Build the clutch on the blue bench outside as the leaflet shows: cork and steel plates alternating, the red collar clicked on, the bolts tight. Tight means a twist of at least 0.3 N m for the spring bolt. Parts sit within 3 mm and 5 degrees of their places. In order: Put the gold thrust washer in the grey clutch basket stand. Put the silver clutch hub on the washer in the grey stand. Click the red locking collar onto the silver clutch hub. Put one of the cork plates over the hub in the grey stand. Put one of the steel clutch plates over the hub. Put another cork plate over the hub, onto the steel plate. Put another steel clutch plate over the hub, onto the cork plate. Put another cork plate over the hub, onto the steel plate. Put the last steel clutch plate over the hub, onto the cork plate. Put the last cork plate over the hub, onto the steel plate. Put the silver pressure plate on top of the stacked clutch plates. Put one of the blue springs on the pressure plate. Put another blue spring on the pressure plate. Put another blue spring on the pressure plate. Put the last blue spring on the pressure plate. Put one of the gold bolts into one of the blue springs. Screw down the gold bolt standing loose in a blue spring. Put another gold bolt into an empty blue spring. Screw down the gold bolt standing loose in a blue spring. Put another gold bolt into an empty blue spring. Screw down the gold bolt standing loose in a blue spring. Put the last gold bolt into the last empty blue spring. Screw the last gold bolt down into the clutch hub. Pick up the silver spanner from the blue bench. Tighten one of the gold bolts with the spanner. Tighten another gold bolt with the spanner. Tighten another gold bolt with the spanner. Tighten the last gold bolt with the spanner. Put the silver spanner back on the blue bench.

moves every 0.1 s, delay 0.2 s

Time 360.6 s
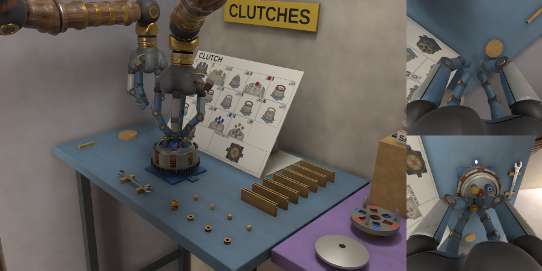C522 R487601499492599489401493508014t500483679i517500679m500517678r483500679e499496407 L462598556500600500420500439026t500523679i523500679m500477679r477500679e391522479

hold
Ri499500500
Rr501500500
hold
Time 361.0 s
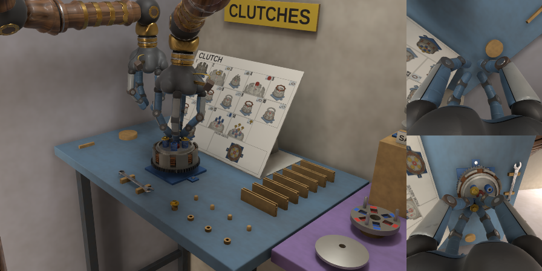C522 R487601498492599489401493508013t500484678i517500679m500517678r484500678e501496407 L462598556500600500420500439026t500523679i523500679m500477679r477500679e391522479

R500496493
R500494494
R501492494
R500490495
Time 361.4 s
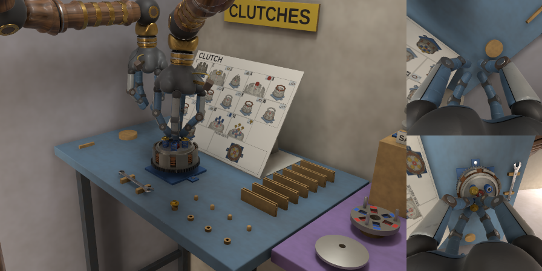C522 R487600498493599489401494508013t500484678i516500679m500517678r484500679e506496407 L462598556500600500420500439026t500523679i523500679m500477679r477500679e391522479

R500489495
R499489495
R500490495
R500493496
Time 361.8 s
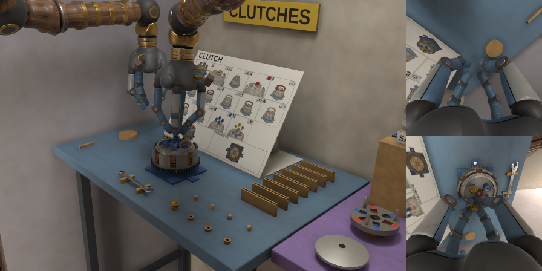C522 R487597498493599490401494508013t500484678i516500679m500517678r484500678e513496406 L462598556500600500420500439026t500523679i523500679m500477679r477500679e391522479

hold
hold
hold
hold
